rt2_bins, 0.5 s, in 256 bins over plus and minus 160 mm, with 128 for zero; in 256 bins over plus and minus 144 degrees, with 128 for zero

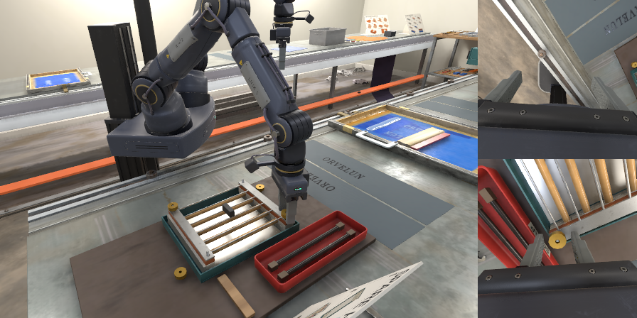R 466 -477 75, 0 0 -100, -34 94 0, 42. L 442 57 330, 0 0 -100, 0 -100 0, 110. Base. Camera 440 -1064 544, -13 87 -48, 99 13 -3

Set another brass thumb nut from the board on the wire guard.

0 100 107 167 128 128 156 157 128 128 128 128 128 128 0 128 128 128
